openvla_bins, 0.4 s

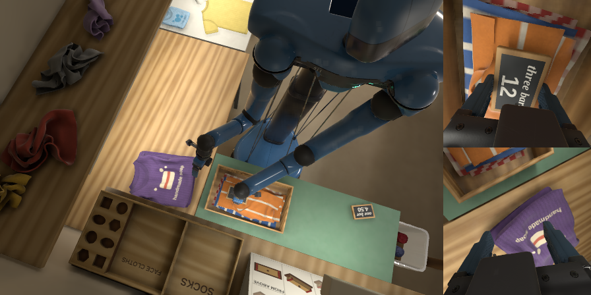R -107 100 1220, -18 53 83, -48 68 -55, 85. L 89 254 1318, -1 27 96, 29 -92 26, 74. Base. Camera 1398, 0 -27 -96

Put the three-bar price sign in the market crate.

128 128 128 128 128 128 230 128 131 136 128 130 127 189 128 128 128
